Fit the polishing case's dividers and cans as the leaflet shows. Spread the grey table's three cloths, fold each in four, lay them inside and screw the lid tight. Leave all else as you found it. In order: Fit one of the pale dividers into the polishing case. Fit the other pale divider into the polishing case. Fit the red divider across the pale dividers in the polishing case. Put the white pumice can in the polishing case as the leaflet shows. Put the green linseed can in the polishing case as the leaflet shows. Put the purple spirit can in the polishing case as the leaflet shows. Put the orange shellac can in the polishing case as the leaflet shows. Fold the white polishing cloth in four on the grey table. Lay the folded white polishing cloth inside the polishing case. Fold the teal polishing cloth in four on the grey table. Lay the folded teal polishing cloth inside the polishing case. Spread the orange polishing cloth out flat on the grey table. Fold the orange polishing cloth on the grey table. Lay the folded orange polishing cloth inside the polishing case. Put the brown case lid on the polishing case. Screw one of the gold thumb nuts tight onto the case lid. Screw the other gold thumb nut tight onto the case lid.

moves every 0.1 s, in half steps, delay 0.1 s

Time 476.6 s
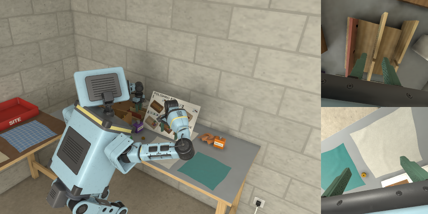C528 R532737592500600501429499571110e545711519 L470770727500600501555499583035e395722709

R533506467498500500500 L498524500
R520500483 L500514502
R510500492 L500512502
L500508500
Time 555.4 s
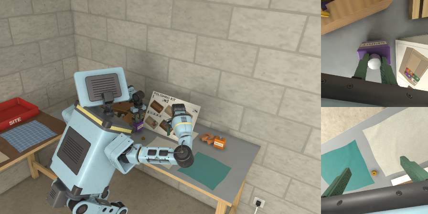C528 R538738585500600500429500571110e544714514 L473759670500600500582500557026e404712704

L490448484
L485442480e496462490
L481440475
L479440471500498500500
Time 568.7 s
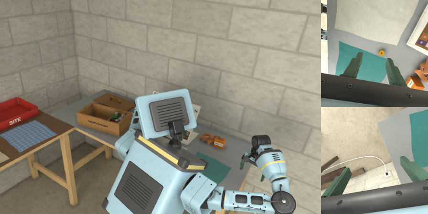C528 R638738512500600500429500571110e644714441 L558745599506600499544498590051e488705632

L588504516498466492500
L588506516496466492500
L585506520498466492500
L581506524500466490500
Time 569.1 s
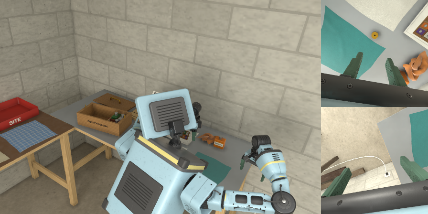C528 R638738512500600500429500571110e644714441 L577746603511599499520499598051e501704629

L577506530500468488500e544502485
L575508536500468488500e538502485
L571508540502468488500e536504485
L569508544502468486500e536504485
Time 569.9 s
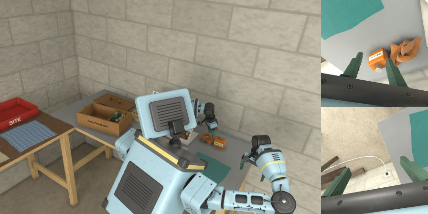C528 R638738512500600500429500571110e644714441 L609750619526596511470497595051e520707621

L555516537502478490500
L545520533502484492500
L535524527502490494500
L527528523e526512485
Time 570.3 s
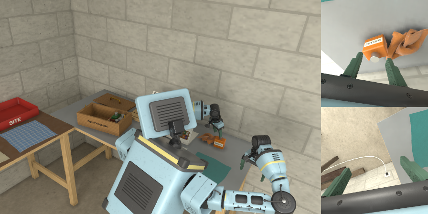C528 R638738512500600500429500571110e644714441 L620753627530594516456499590051e528711617

L522528517
L516526512
L510526508
L508526504
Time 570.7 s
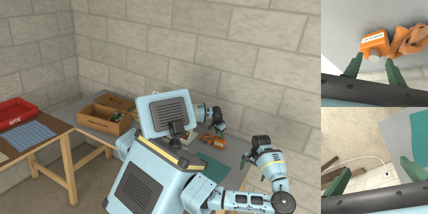C528 R638738512500600500429500571110e644714441 L625760630531594517455499589051e531714615

L506522502500500500500
L504518502
L502512502
L502508502
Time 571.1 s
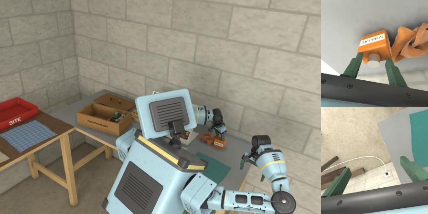C528 R638738512500600500429500571110e644714441 L626764631531594517455499589051e532717614

hold
hold
hold
L500498498500498500494
L500498498500498500485
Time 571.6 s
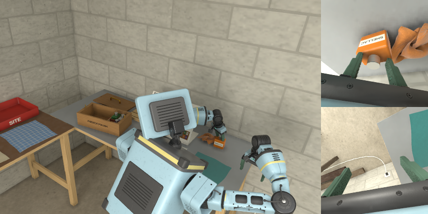C528 R638738512500600500429500571110e644714441 L626765631531594517455499589051e533717614

L500496498
L500496498500500500496
L502496498
hold
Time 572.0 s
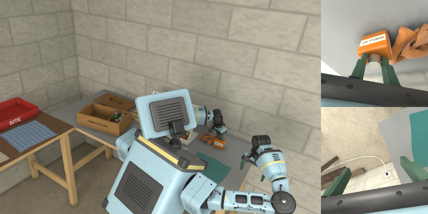C528 R638738512500600500429500571110e644714441 L626764631530594517454499589032e533717614

L500498500
hold
hold
hold
L500500500500500500468
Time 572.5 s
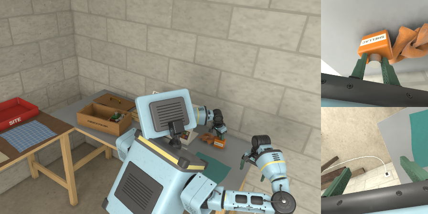C528 R638738512500600500429500571110e644714441 L626764631530594517454499589032e533717614

hold
hold
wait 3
L500496500
L498492500
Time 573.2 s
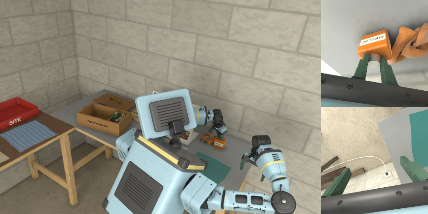C528 R638738512500600500429500571110e644714441 L626764631530594517454499589026e533717614

L498484498
L496476496
L492472492
L486468490
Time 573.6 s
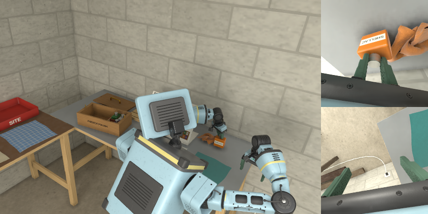C528 R638738512500600500429500571110e644714441 L625759630530594517454499589026e532714614

L474466483
L465466475e463468521
L453466469
L445466464
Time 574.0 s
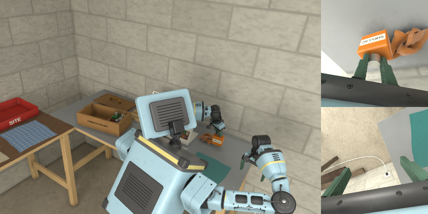C528 R638738512500600500429500571110e644714441 L616751624531594517454499589026e524708619

L443466462
L443468460
L439470464500498500500e449474519
L435472468500494500500e446472517
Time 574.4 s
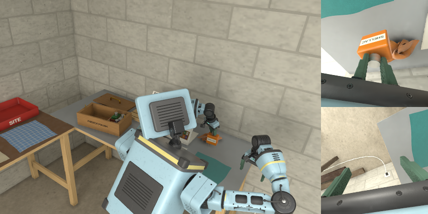C528 R638738512500600500429500571110e644714441 L603745616530594517453499588026e513703624

L429474476500490500500e444476516
L422478484500486500500e440480516
L416482492500482500500e436484516
L412486496498478500500e434488514
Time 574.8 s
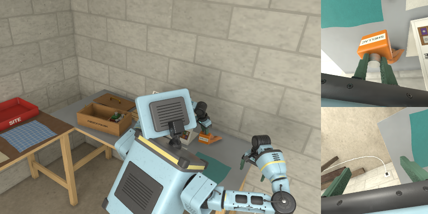C528 R638738512500600500429500571110e644714441 L587741613529594520445499583026e499698628

L410486498498476500500e432490512
L408486500500476502500e432490508
L410484500500476500500e428490506
L410486500500474500500e434504508
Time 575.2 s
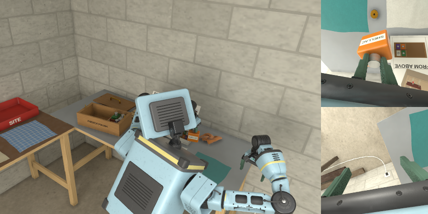C528 R638738512500600500429500571110e644714441 L567738612525594525431499572026e484696630

L410486500500474500500e440518510
L408488500500476502500e436516506
L412488500500478502500e432506500
L422488498500478500500
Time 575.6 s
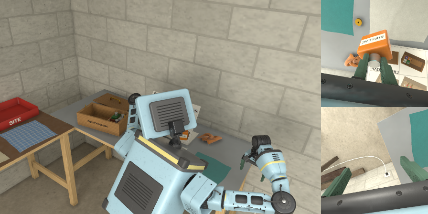C528 R638738512500600500429500571110e644714441 L546735612520594530418499557026e469699631

L438488498500482500500
L456492499500488500500
L476496499500494500500
L490498502500496500500
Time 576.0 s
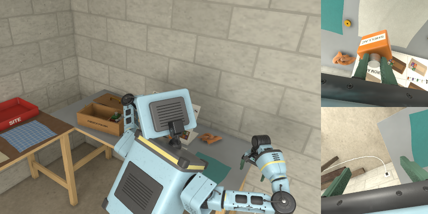C528 R638738512500600500429500571110e644714441 L537734612518593531414499550026e461700630

hold
L500498500
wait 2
B500501501
B498505503
